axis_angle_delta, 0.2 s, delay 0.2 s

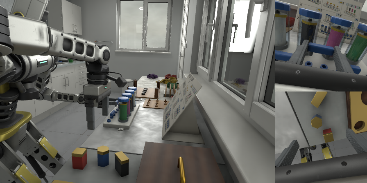R 360 -239 181, 0 0 -100, -30 -95 0, 110. L 416 257 86, 97 -26 0, -26 -97 1, 57. Base. Camera 417 -829 420, 11 96 -24, 99 -11 3

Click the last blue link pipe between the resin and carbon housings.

right position: 0.0 0.0 0.0
left position: 0.0 0.0 -0.9; rotation: 0.38 0.92 -0.07 0.1; gripper: 4.7
base: 0.0 0.0 0.0
